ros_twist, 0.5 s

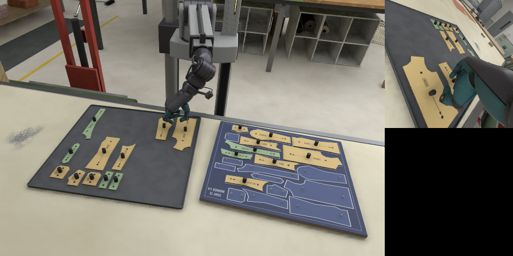R 627 2 41, 0 1 -100, 51 -86 -1, 8, tips 17 28 104, 18 67 106, 7 36 87, -9 31 79, -18 32 70. Base. Camera 1451 154 685, -78 -8 -62, -14 99 4

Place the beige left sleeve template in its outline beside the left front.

twist: {linear: {x: -0.015, y: -0.090, z: -0.025}, angular: {x: 0.00, y: 0.00, z: -0.05}}
gripper: {position: 0.008}
thumb: {thumb_x: 0.000, thumb_y: 0.000, thumb_z: 0.000}
index: {index_x: 0.000, index_y: 0.000, index_z: 0.000}
middle: {middle_x: 0.000, middle_y: 0.000, middle_z: 0.000}
ring: {ring_x: 0.000, ring_y: 0.000, ring_z: 0.000}
little: {little_x: 0.000, little_y: 0.000, little_z: 0.000}
cmd_vel: {linear: {x: 0.000, y: 0.000}, angular: {z: 0.000}}
